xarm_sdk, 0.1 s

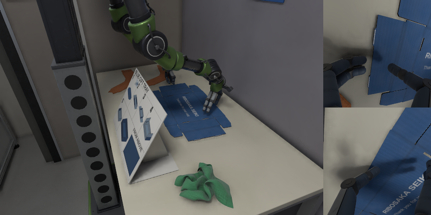R 547 -97 35, 6 4 -100, -86 -50 -7, 84, tips 0 -3 143, 12 99 132, -12 99 132. L 424 248 16, 12 -30 -95, -1 -95 30, 40, tips 0 29 129, 12 -28 130, -12 -28 130. Base. Camera -3 -937 625, 24 81 -53, 95 -30 -4
right.set_servo_cartesian([546.8, -96.6, 35.0, -175.9, 0.5, -59.9])
right.set_gripper_position(569)
right.move_thumb(0.0, -2.7, 142.6)
right.move_index(11.5, 99.1, 132.0)
right.move_middle(-11.5, 98.6, 132.0)
left.set_servo_cartesian([423.5, 247.5, 15.9, 162.3, -6.8, 1.5])
left.set_gripper_position(269)
left.move_thumb(0.0, 28.9, 129.4)
left.move_index(11.5, -27.6, 130.2)
left.move_middle(-11.5, -28.4, 130.5)
base.move(0.0, 0.0, 0.0)

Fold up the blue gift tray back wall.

right.set_servo_cartesian([532.6, -92.2, 33.3, -172.4, 0.3, -59.9])
right.set_gripper_position(570)
right.move_thumb(0.0, -2.8, 142.6)
right.move_index(11.5, 99.1, 132.4)
right.move_middle(-11.5, 98.7, 132.0)
left.set_servo_cartesian([418.0, 244.6, 14.0, 163.4, -3.8, -8.1])
left.set_gripper_position(265)
left.move_thumb(0.0, 28.4, 129.1)
left.move_index(11.5, -27.8, 130.1)
left.move_middle(-11.5, -28.5, 130.4)
